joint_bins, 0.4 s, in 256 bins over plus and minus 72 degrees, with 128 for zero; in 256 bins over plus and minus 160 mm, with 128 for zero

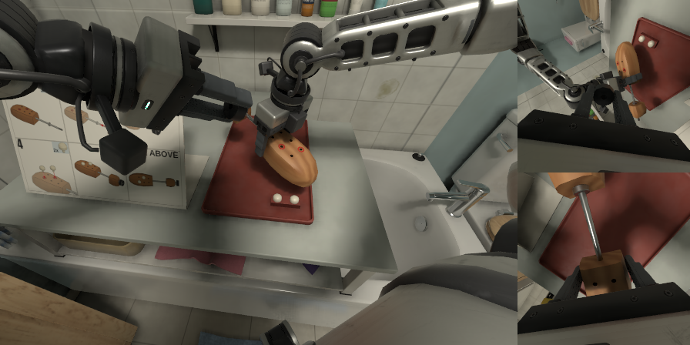R joints 120 55 -123 114 -87 65 38, 451 -234 120, 23 7 -97, 30 -95 0, 73. L joints 104 29 -88 117 -85 33 63, 362 -116 284, 11 -86 -50, 56 47 -69, 33. Torso joints 374. Base. Head -26 46. Camera 113 -35 427, 62 -30 -72, -43 -90 0

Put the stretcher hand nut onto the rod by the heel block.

130 144 131 132 132 128 88 147 135 128 122 129 129 123 214 54 127 128 128 128 128 128
